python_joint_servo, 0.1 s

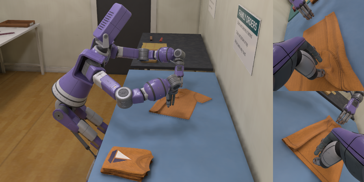R joints 98 44 -53 79 101 -88 -59, 552 -185 876, -3 0 -100, 0 100 0, 6, tips 15 36 124, 21 58 125, 4 57 125, -13 58 122. L joints 104 32 -58 63 99 -83 -65, 613 139 868, 4 0 -100, 0 100 0, 20, tips 15 -29 124, 21 -65 125, 4 -64 125, -12 -65 122. Torso joints 334. Base. Camera 529 -1819 1720, -10 90 -42, 99 11 0
right.servo_j([1.703, 0.760, -0.922, 1.372, 1.769, -1.531, -1.037])
right.gripper.move(0.006)
right.move_thumb(0.015, 0.036, 0.124)
right.move_index(0.021, 0.058, 0.125)
right.move_middle(0.004, 0.057, 0.125)
right.move_ring(-0.013, 0.058, 0.122)
left.servo_j([1.811, 0.559, -1.020, 1.103, 1.720, -1.448, -1.140])
left.gripper.move(0.020)
left.move_thumb(0.015, -0.029, 0.124)
left.move_index(0.021, -0.065, 0.125)
left.move_middle(0.004, -0.064, 0.125)
left.move_ring(-0.012, -0.065, 0.122)
torso.move(0.334)
base.move(0.000, 0.000, 0.000)

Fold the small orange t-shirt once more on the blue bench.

right.servo_j([1.733, 0.745, -0.916, 1.356, 1.763, -1.548, -1.031])
right.move_thumb(0.015, 0.037, 0.124)
right.move_index(0.021, 0.057, 0.125)
left.servo_j([1.833, 0.565, -1.010, 1.117, 1.716, -1.459, -1.128])
left.move_thumb(0.015, -0.030, 0.125)
left.move_index(0.021, -0.064, 0.126)
left.move_middle(0.004, -0.064, 0.126)
